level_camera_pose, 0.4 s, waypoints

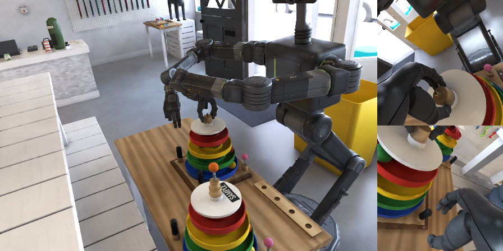R -119 642 1219, 0 100 0, 3 0 -100, 49, tips 15 15 124, 23 79 125, 6 79 125, -10 41 66, -21 39 60. L 21 572 1105, -1 100 -1, -79 -1 -62, 33, tips 15 -22 124, 24 -70 126, 6 -71 126, -10 -43 56, -22 -41 51. Base. Camera 845, -5 48 88, 99 10 0
R470660555500600500503500400049t500500500i500500500m500500500r500500500l500500500 L505643526499600499421499438033t500500500i500500500m500500500r500500500l500500500 B500500500

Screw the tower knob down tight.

R470660554500600500503500400049 L505643526499600499498499400040t500504500i499496500m500497500r501504506l500501504
